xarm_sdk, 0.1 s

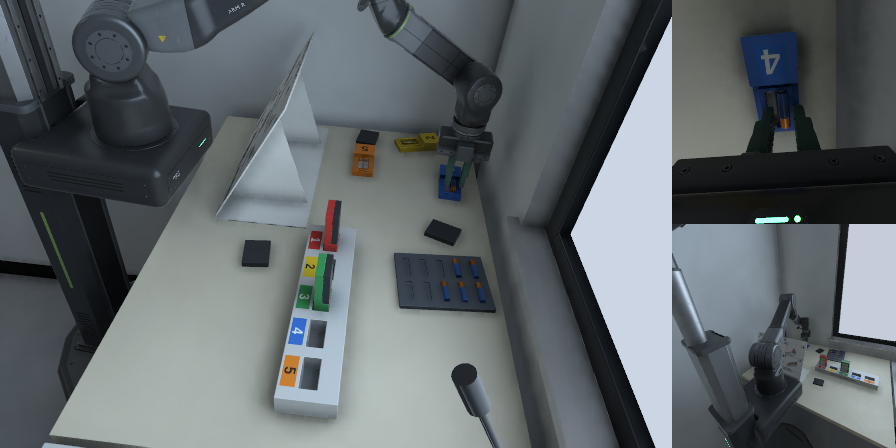R 718 175 35, 0 0 -100, 100 2 0, 20. Base. Camera 593 -806 675, -11 76 -64, 98 19 5
arm.set_servo_cartesian([717.7, 174.6, 35.1, -179.9, -0.2, 90.9])
arm.set_gripper_position(156)
base.move(0.0, 0.0, 0.0)

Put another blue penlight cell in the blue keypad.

arm.set_servo_cartesian([717.9, 163.4, 53.1, -179.9, -0.1, 91.4])
